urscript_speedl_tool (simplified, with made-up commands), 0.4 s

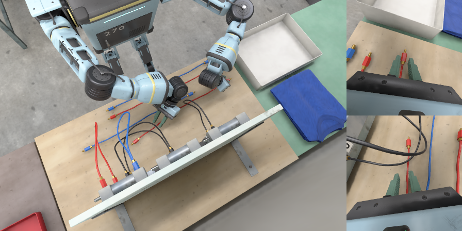R -44 958 270, -41 74 -53, -79 1 62, 25. L 293 962 500, 56 74 37, 55 1 -84, 21. Base. Camera 1853, 3 95 30, 100 -3 0

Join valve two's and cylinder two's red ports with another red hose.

right: speedl(in_tool([0.000, 0.000, 0.000, 0.00, 0.00, 0.00]), a=5)
right: rq_move(196)
left: speedl(in_tool([-0.012, -0.001, 0.064, -0.01, 0.00, 0.02]), a=5)
left: rq_move(206)
set_base([0.000, 0.000, 0.000])
